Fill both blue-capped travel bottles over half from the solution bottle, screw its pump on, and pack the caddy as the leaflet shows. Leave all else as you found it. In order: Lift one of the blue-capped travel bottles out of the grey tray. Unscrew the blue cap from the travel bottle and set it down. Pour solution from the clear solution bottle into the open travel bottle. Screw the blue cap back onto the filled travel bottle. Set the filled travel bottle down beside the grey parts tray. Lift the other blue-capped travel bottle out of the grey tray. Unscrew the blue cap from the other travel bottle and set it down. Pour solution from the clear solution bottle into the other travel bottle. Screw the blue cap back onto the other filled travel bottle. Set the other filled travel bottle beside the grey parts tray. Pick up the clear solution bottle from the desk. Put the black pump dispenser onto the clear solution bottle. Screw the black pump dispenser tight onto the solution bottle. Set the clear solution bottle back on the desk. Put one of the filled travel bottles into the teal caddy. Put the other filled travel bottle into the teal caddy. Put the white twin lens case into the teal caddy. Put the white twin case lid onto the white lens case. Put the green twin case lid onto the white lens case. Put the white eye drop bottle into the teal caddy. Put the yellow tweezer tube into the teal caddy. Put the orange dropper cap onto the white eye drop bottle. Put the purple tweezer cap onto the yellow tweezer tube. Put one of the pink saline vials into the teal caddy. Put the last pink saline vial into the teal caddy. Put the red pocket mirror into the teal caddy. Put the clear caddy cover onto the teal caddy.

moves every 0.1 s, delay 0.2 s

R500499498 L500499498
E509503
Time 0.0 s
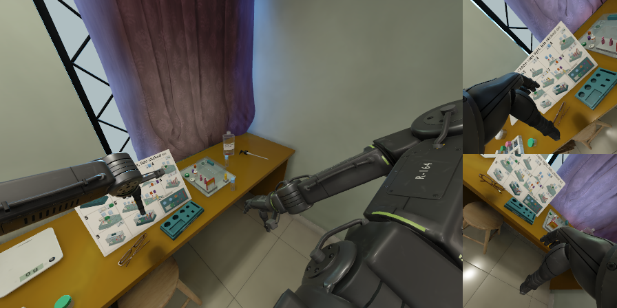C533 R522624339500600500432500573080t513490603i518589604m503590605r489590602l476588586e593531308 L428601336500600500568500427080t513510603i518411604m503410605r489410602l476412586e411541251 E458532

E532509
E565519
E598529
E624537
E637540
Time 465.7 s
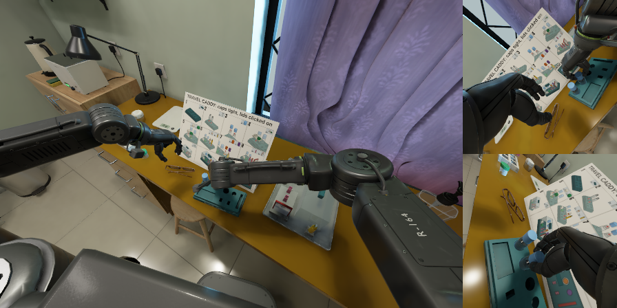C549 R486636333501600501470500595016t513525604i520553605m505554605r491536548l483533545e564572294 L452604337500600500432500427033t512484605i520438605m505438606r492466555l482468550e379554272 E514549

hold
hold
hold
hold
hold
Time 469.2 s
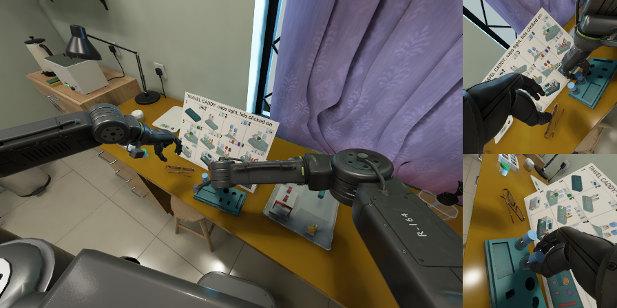C549 R486636333501600501470500595016t513525604i520553605m505554605r491536548l483533545e564572294 L452604337500600500432500427033t512484605i520438605m505438606r492466555l482468550e379554272 E514549

hold
hold
hold
hold
hold
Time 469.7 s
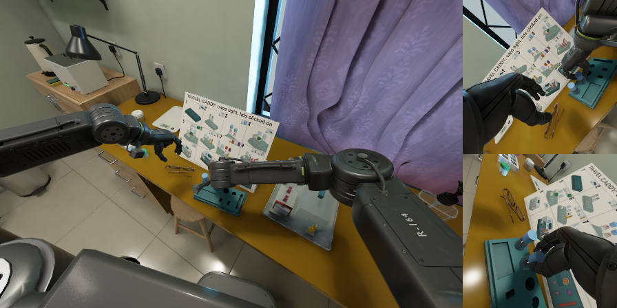C549 R486636333501600501470500595016t513525604i520553605m505554605r491536548l483533545e564572294 L452604337500600500432500427033t512484605i520438605m505438606r492466555l482468550e379554272 E514549

hold
hold
hold
hold
hold
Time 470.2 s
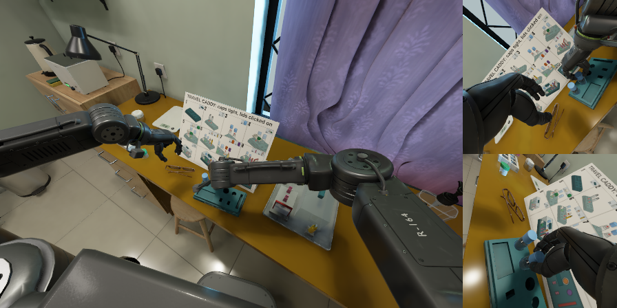C549 R486636333501600501470500595016t513525604i520553605m505554605r491536548l483533545e564572294 L452604337500600500432500427033t512484605i520438605m505438606r492466555l482468550e379554272 E514549

hold
hold
hold
hold
hold
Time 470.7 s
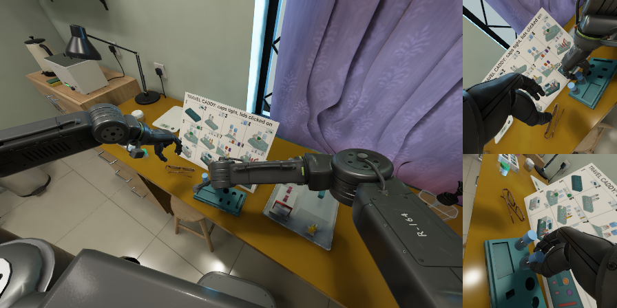C549 R486636333501600501470500595016t513525604i520553605m505554605r491536548l483533545e564572294 L452604337500600500432500427033t512484605i520438605m505438606r492466555l482468550e379554272 E514549

hold
Rt501511497i499494498m500495498l500499501
Rt500502500i500499500m500499500l500500501
Rt500499500i500501500m500501500l500501500
Rt500499500i500502500m500502500l500501500
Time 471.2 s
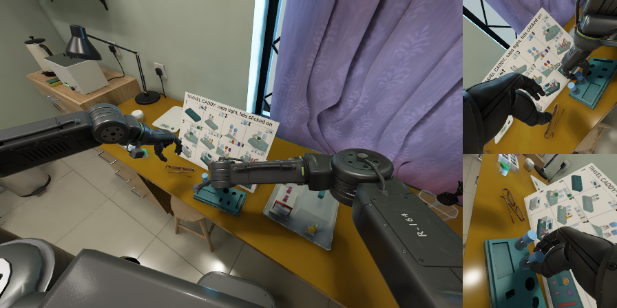C549 R486636333501600501470500595016t513524604i520553605m505554605r491536548l482532545e564572294 L452604337500600500432500427033t512484605i520438605m505438606r492466555l482468550e379554272 E514549

Rt500499500i500502500m500502500
Rt500498500i500503500m500503500l501500500
Rt500493500i500507500m500506500r500500501l501500501
R501497499m500506500r500500503l500500501
R501485499r500500504
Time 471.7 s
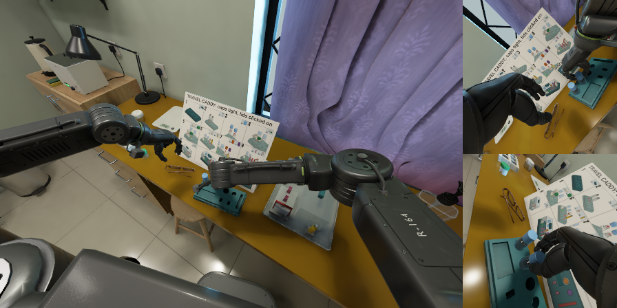C549 R486636332501600501470500595022t513522604i520556605m505557605r491536547l482533545e564572294 L452604336500600500432500427033t512484605i520438605m505438606r492466555l482468550e379554271 E514549

R505472498501501500500i500502500r500498505l500500501e506482503
R521468494501503500500m500501500r500498504l500500501e522479500
R540472490500506500500l500500501e537481495
R558482486500508500500r500500502l500500501e551486488
R569491483499509500500l501500501e558490481
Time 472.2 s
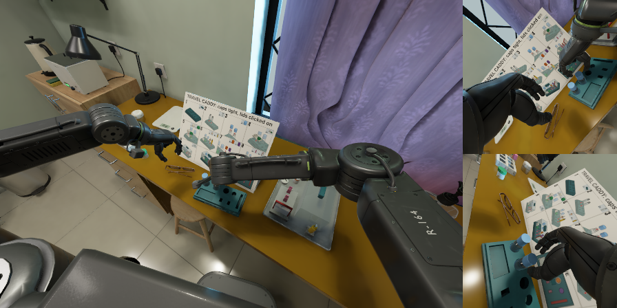C549 R488629332501600502471499596034t513516604i520563605m505563605r491534553l482533547e568568295 L452604336500600500432500427033t512484605i520438605m505438606r492466555l482468550e379554271 E514549

R574497482499510500500l501500501e561495474
R575499482499510500500l501500501e561495468
R575499482499511500500l500500501e559493463
R575499483499511500500l500500502e556492458
R576500487499511500500e551493454
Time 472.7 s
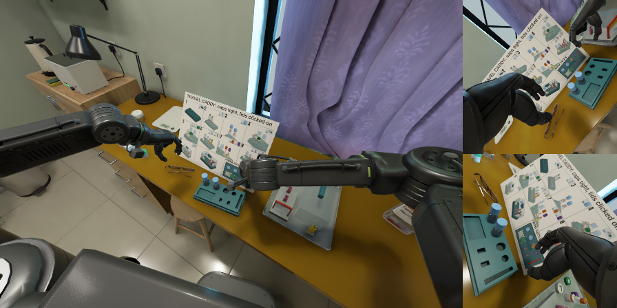C549 R516624326500600501484499599035t513515604i520563605m505563605r492534555l482533548e592563286 L451603336500600500432500427033t512484605i520438605m505438606r492466555l482468550e379554271 E514549

R576500493500511500500e547492451
R576500503500511499500
R575499511499510499500
R574499517499510500500
R574500519500511500500
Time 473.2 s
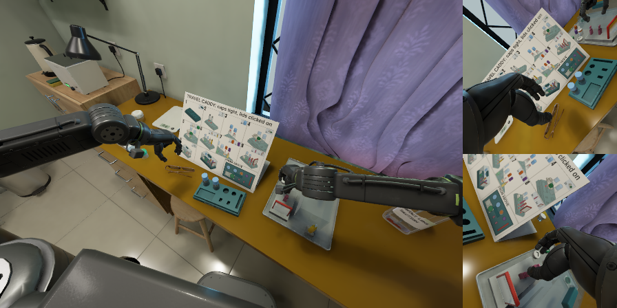C549 R552624323500600501502499600035t513515604i520563605m505563605r492534555l482533550e618559262 L451603337500600500432500427033t512484605i520438605m505438606r492466555l482468550e378554272 E514549

R573500520500511500500e514494473
R573499520500511500500e510494479
R573499521500510500500e507492485
R572500521501510499500
R569502520501510499500
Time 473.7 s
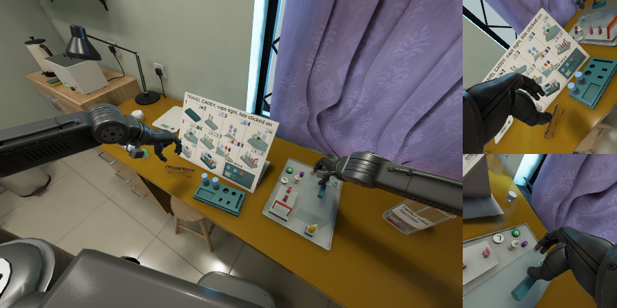C549 R581624331499600500517500599035t513515604i520563605m505563605r492534555l482533550e623558251 L451604337500600500432500427033t512484605i520438605m505438606r492466555l482468550e378554272 E514549

R562506517501509499500
R542515511500507500500
R521523505
R505520501
hold
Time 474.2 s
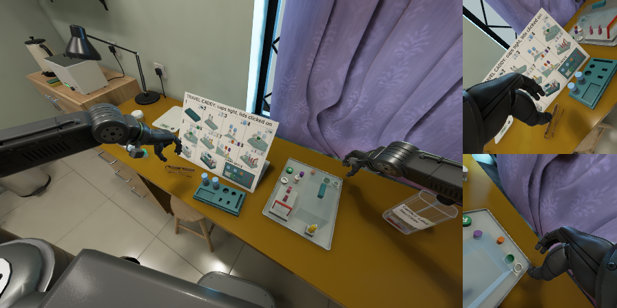C549 R609626339499600500530500595035t513515604i520563605m505563605r492534555l482533550e624557249 L451603337500600500432500427033t512484605i520438605m505438606r492466555l482468550e378554272 E514549

hold
hold
hold
hold
hold
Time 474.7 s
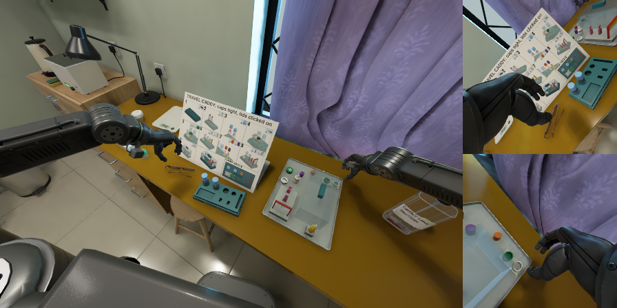C549 R611632340499600500531500595035t513515604i520563605m505563605r492534555l482533550e624560250 L451603337500600500432500427033t512484605i520438605m505438606r492466555l482468550e378554271 E514549

hold
R499499500
hold
hold
hold
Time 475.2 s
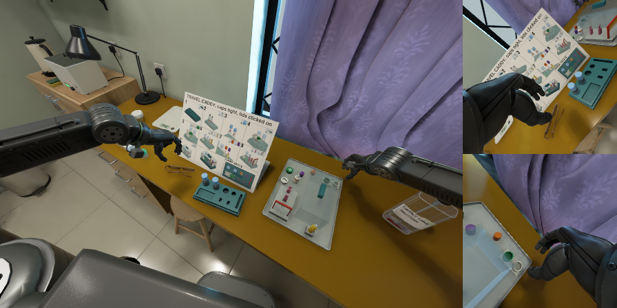C549 R611632340499600500531500595035t513515604i520563605m505563605r492534555l482533550e624560250 L451603337500600500432500427033t512484605i520438605m505438606r492466555l482468550e378554271 E514549

hold
hold
hold
hold
R499510499501500499500
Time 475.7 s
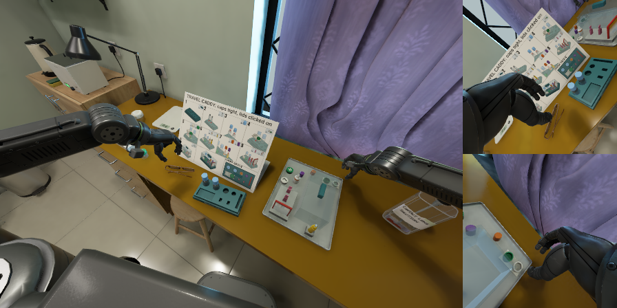C549 R611632340499600500531500595035t513515604i520563605m505563605r492534555l482533550e624560250 L451603337500600500432500427033t512484605i520438605m505438606r492466555l482468550e378554271 E514549

R499520498
R499527498
R499528499e495510508
R500527499
R500526499
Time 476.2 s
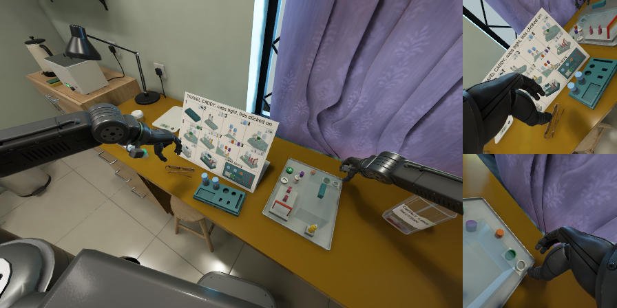C549 R610638340500600501531499595035t513515604i520563605m505563605r492534555l482533550e623563252 L451603337500600500432500427033t512484605i520438605m505438606r492466555l482468550e378554272 E514549

R500526499
R500523499
R499516499
hold
R500501499
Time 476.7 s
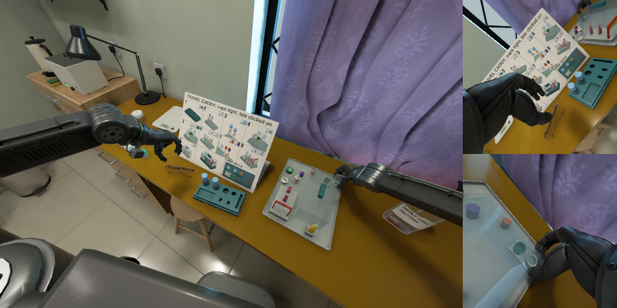C549 R610650340500600500531499595035t513515604i520563605m505563605r492534555l482533550e620568254 L451603337500600500432500427033t512484605i520438605m505438606r492466555l482468550e378554271 E514549

hold
hold
Rt500502500i500498500m500498500
Rt500508500i500493500m500493500
Rt500512500i500489500m500488500
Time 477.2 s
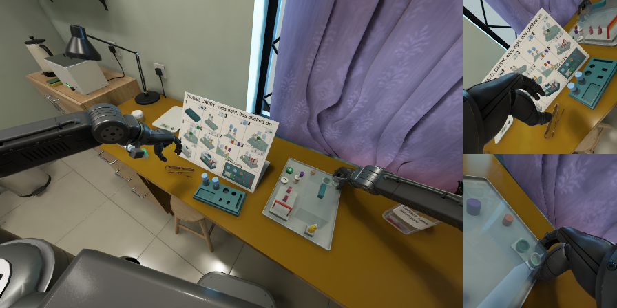C549 R610651340500600501531499595035t513515604i520563605m505563605r492534555l482533550e620569255 L451603337500600500432500427033t512484605i520438605m505438606r492466555l482468550e378554271 E514549

Rt500509500m500491500
Rt500505499i499498499m500498499
Rt501511496i499496498m500497497r500500498l500500498
Rt502519493i499493497m500493496l501500498
Ri499491498r500500498
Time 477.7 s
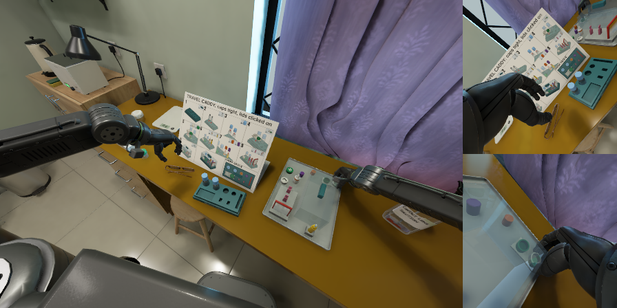C549 R610651340500600501531499595019t513523605i520555605m505555605r492534555l482533550e620569255 L451604337500600500432500427033t512484605i520438605m505438606r492466555l482468550e378554271 E514549

Ri498490497m499492497r500500498l501501498
Rt501516495m499491497r500500498
Rr500500498l500500498
Rm500492497r500500498l500500498
hold
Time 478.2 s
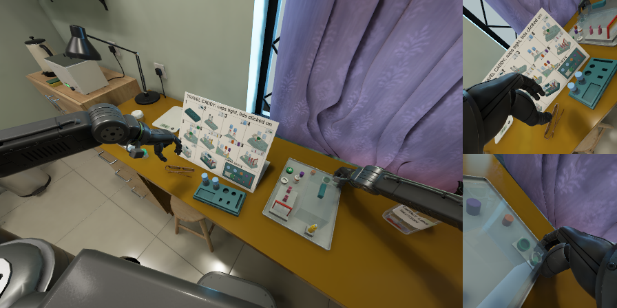C549 R610651340500600501531499595016t513525604i520555605m505554604r492534552l483534547e620569255 L451604337500600500432500427033t512484605i520438605m505438606r492466555l482468550e378554271 E514549

Rt501517494r500500498l500500498
hold
Rr500501498l500501498
hold
hold
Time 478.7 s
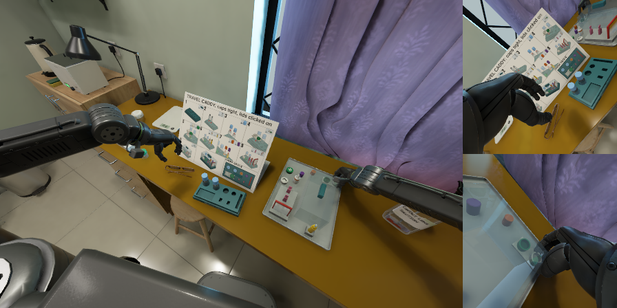C549 R610651340500600501531499595016t513525604i520555605m505554604r492534549l482533544e620569255 L451603337500600500432500427033t512484605i520438605m505438606r492466555l482468550e378554271 E514549

hold
R500497499r500501499l500501500
R500485499 L500499499501499499500
R500470499500499500500 L499499499
R500451499500495500500e509473490
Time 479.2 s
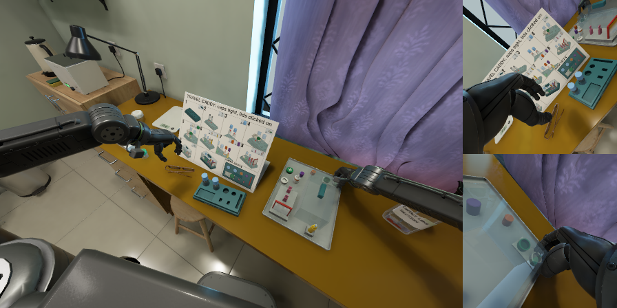C549 R610651340500600501531499595016t513525604i520555605m505554604r492535548l482535543e620569254 L451604337500600500432500427033t512484605i520438605m505438606r492466555l482468550e378554271 E514549

R497440498500491500500
R488437494500482500500
R475443488499474500500
R460461480499465500500
R449479475499460501500
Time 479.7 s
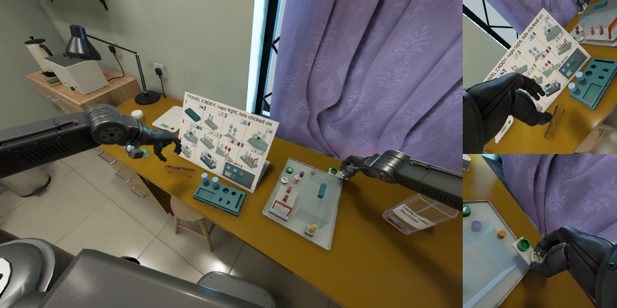C549 R609631339501600501521499598016t513525604i520555605m505554604r492536547l482535543e624558249 L451603337501600501432501426033t512484605i520438605m505438606r492466555l482468550e378554271 E514549

R443493472500457501500
R440498472500457501500e501496500
R440500471500457501500
R439500471499457501500
R439500470499456501500
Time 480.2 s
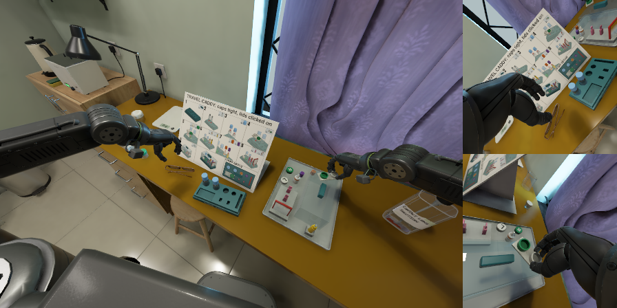C549 R588621330501600501464499593016t513525604i520555605m505554604r492536547l482535543e627554243 L451603337501600501432501426033t512484605i520438605m505438606r492466555l482468550e378554271 E514549

R439500471499456501500t500517494
R439500471499456501500
R439500471499457501500e486505532
R439499471500457501500e483505535
R439500470500457501500e479505539
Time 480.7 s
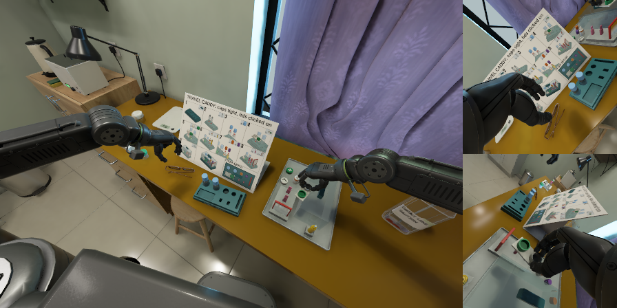C549 R562622317501600500415501552016t512525604i520555605m505554604r492536547l482535543e624556250 L451604337501600501432501426033t512484605i520438605m505438606r492466555l482468550e378555271 E514549

R440501470499456501500
R441505471499457501500
R448519474499460501500
R458537479499464501500e463527538
R475552487500473501500e469532526
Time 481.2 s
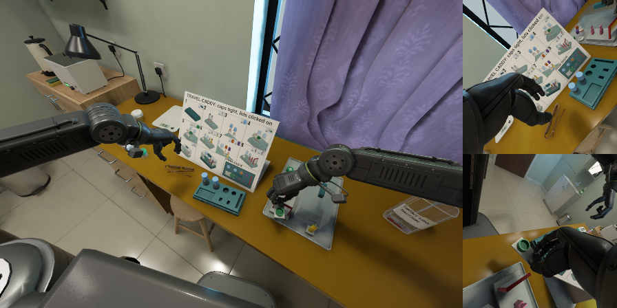C549 R536621305500600500401501489016t512525604i520555605m505554604r492536547l482535543e615557266 L451603337501600501432501426033t512484605i520438605m505438606r492466555l482468550e378554271 E514549

R489559493500483501500e475536515
R498554496500491501500e484531506
R500542497
R501524498
hold
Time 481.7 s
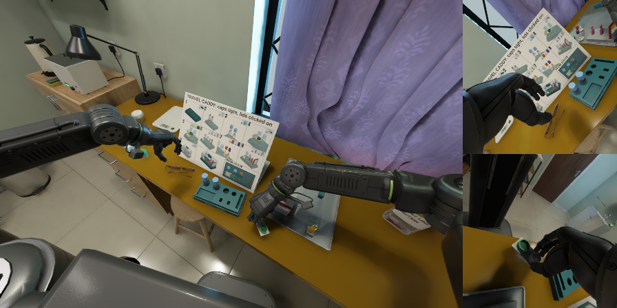C549 R525643299500600499412499452016t512525604i520555605m505554604r492536547l482535543e602571277 L451604337501600501432501426033t512484605i520438605m505438606r492466555l482468550e378554271 E514549

hold
hold
hold
hold
hold
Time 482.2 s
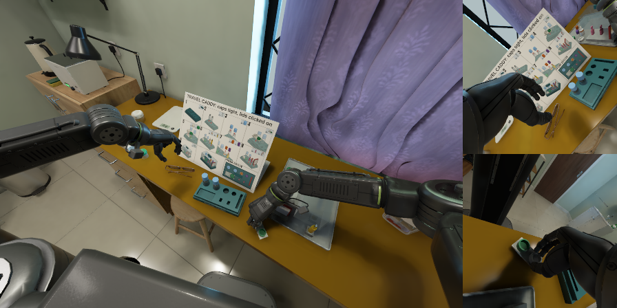C549 R525649299499600499412499452016t512525604i520555605m505554604r492536547l482535543e601575277 L451603337501600501432501426033t512484605i520438605m505438606r492466555l482468550e378554271 E514549

hold
hold
hold
hold
hold
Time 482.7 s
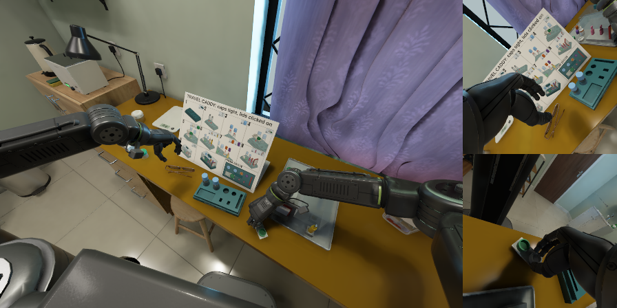C549 R525649299499600499412499452016t512525604i520555605m505554604r492536547l482535543e601574277 L451603337501600501432501426033t512484605i520438605m505438606r492466555l482468550e378554271 E514549

hold
hold
hold
R501501500
R502503500500499499500t502516495m500493498
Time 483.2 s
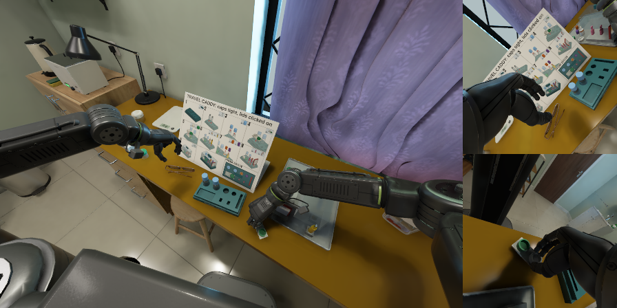C549 R525649299499600499412499452016t512525604i520555605m505554604r492536547l482535543e601574277 L451603337501600501432501426033t512484605i520438605m505438606r492466555l482468550e378554271 E514549

R502505500499499499500
R501506500
R501506500499500499500
R500506499
R501507499
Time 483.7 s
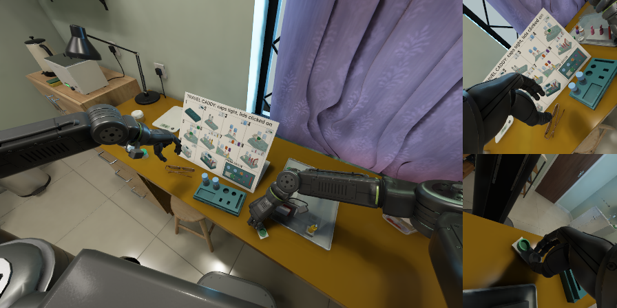C549 R525650299500600498413499451017t512525604i520555605m505555605r492536547l482535543e600575278 L451603337501600501432501426033t512484605i520438605m505438606r492466555l482468550e378554271 E514549

R501506499
R501503499
R501499499
hold
hold
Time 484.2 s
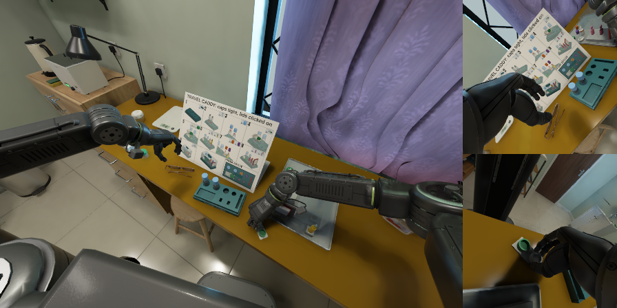C549 R525653300501600498413500451016t512525604i520555605m505554605r492536547l482535543e599577278 L451603337501600501432501426033t512484605i520438605m505438606r492466555l482468550e378554271 E514549

hold
hold
hold
R500500499
hold
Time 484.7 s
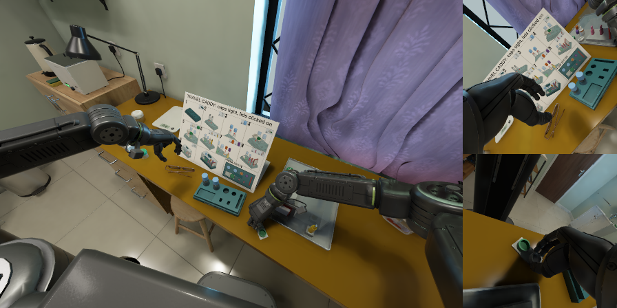C549 R525652299501600498413500451016t512525604i520555605m505555605r492536547l482535543e599577278 L451603337501600501432501426033t512484605i520438605m505438606r492466555l482468550e378554271 E514549

hold
hold
hold
hold
hold
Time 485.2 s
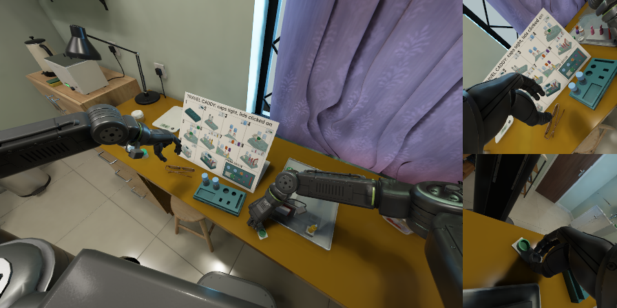C549 R525652299501600498413500451016t512525604i520555605m505554605r492536547l482535543e599577278 L451603337501600501432501426033t512484605i520438605m505438606r492466555l482468550e378554271 E514549

hold
Rt503517494
hold
hold
hold
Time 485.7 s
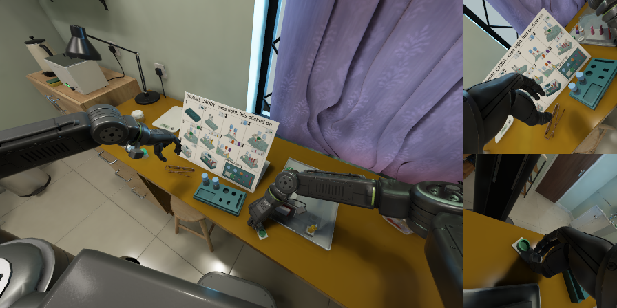C549 R525652299501600498413500451016t512525604i520555605m505554605r492536547l482535543e599577278 L451603337501600501432501426033t512484605i520438605m505438606r492466555l482468550e378554271 E514549

hold
hold
hold
hold
hold
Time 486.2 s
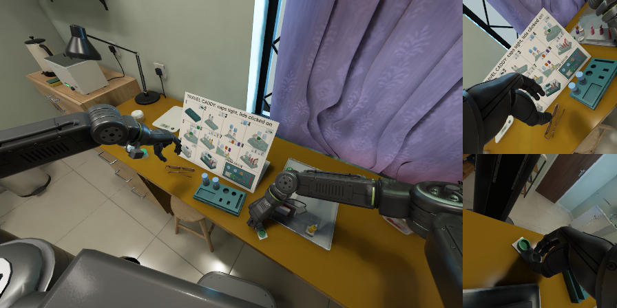C549 R525652299501600498413500451016t513525604i520555605m505554605r492536547l482535543e599577278 L451603337501600501432501426033t512484605i520438605m505438606r492466555l482468550e378554271 E514549

hold
hold
hold
hold
hold
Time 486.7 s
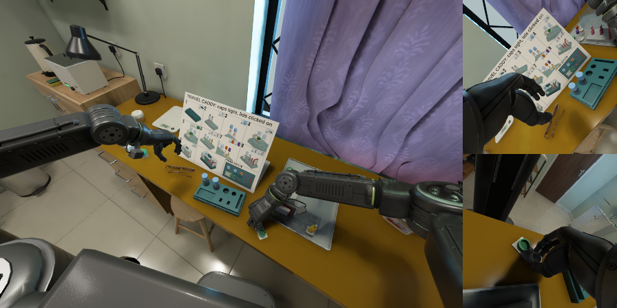C549 R525652299501600498413500451016t513525604i520555605m505554605r492536547l482535543e599577278 L451603337501600501432501426033t512484605i520438605m505438606r492466555l482468550e378554271 E514549

hold
hold
hold
hold
Rt501516495m500492497
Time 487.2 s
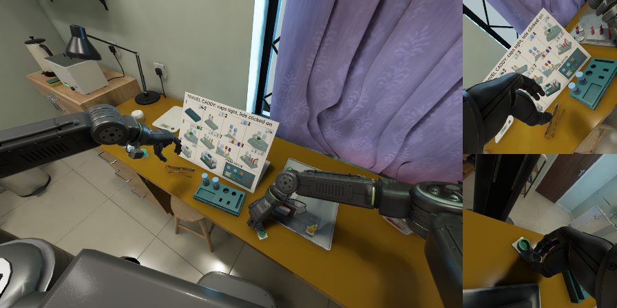C549 R525652299501600498413500451016t513525604i520555605m505554605r492536547l482535543e599577278 L451603337501600501432501426033t512484605i520438605m505438606r492466555l482468550e378554271 E514549

hold
hold
hold
hold
Rt501510497i500495499m500496499
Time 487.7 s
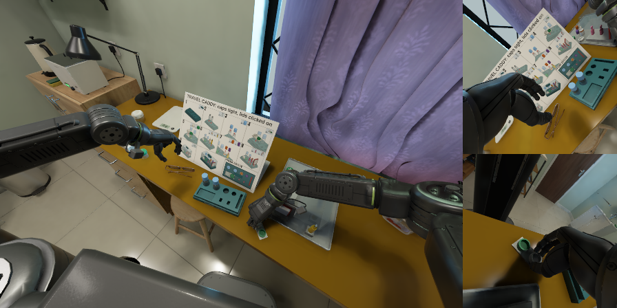C549 R525652299501600498413500451016t512525604i520555605m505554605r492536547l482535543e599577278 L451603337501600501432501426033t512484605i520438605m505438606r492466555l482468550e378554271 E514549

Rt500502500i500499500m500499500 L502499498500501501500
Rt500499500i500501500m500501500
Rt500499500i499501500m500501500
Rt500498500i500502500m500502500 L501499499
R501498499t500498500i500503500m500503500
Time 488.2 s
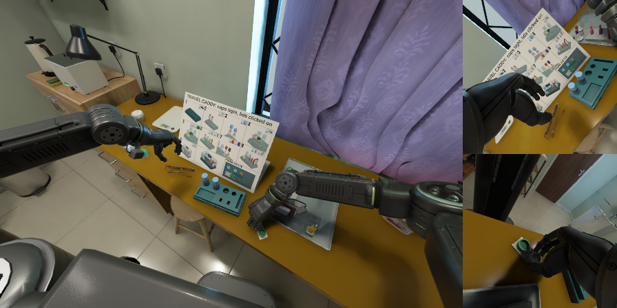C549 R525652299501600498413500451019t512524604i520556605m505555605r492536547l482535543e599577278 L451603336500600500432500427033t512484605i520438605m505438606r492466555l482468550e379554271 E514549

R501487499t500493500i500507500m500507500r500500501l500499502
R501475499500503500500i500505500r500497503
R500474499500514500500r500498505l501498504
R500481498501526500500r500499503l500500503
R500488498501535500500r500500502l501499504e520483487
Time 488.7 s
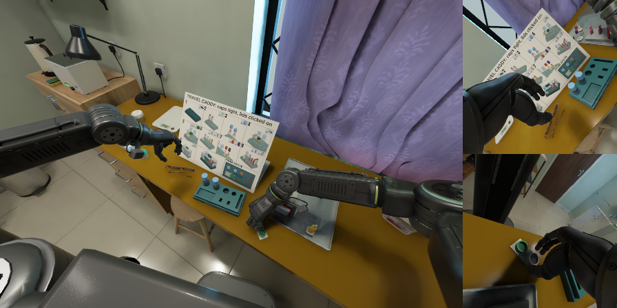C549 R525647299501600498412500453033t512517604i520562605m505562605r492534549l482534545e602573277 L451603336500600500432500427033t512484605i520438605m505438606r492466555l482468550e379554271 E514549

R501491499501539500500r500500502l500499503
R501492499501540501500
R500492498501540501500m501500500r500500502
R499493497501539501500
R498494497501536501500r500500502
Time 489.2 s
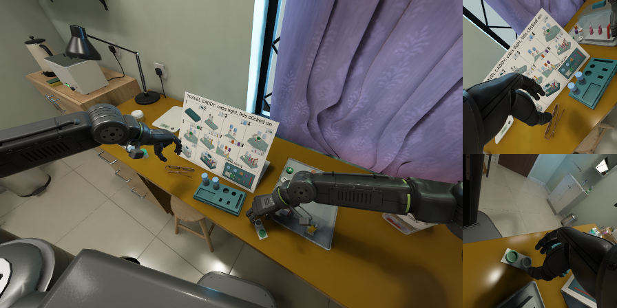C549 R525642300501600499400501505034t512516604i520563605m505563605r492533553l482533549e609566272 L451603336500600500432500427033t512484605i520438605m505438606r492466555l482468550e378554271 E514549

R499499499501529501500
R500504500501521501500
R501505500501512500500
hold
hold
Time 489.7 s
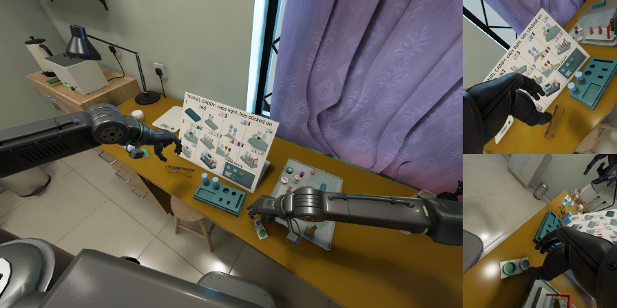C549 R525641299500600500412500547034t512516604i520563605m506563605r492533555l482533550e612573266 L451603337500600500432500427033t512484605i520438605m505438606r492466555l482468550e378554271 E514549

hold
hold
hold
hold
R500501498
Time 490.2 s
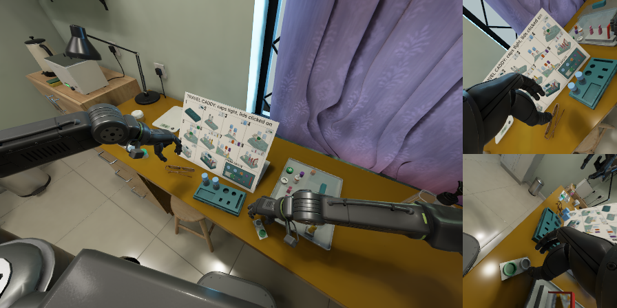C549 R525642299500600500414500551034t512516604i520563605m506563605r492533556l482533550e612575265 L451603337500600500432500427033t512484605i520438605m505438606r492466555l482468550e378554271 E514549

hold
hold
hold
hold
hold
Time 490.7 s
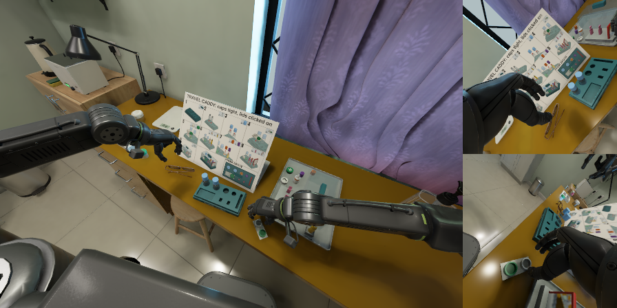C549 R525643299500600500414500551034t512516604i520563605m506563605r492533556l482533550e612575265 L451603337500600500432500427033t512484605i520438605m505438606r492466555l482468550e378554271 E514549

hold
hold
R501510499500502500500
R501520499500503500500
R501525499
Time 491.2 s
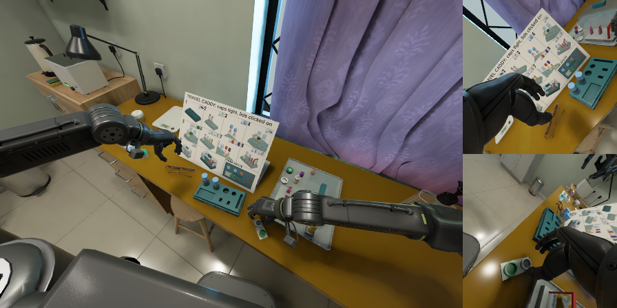C549 R525643299500600500414500551034t512516604i520563605m506563605r492533556l482533550e612575265 L451603337500600500432500427033t512484605i520438605m505438606r492466555l482468550e378554271 E514549

R501524499
R501516499
hold
hold
hold
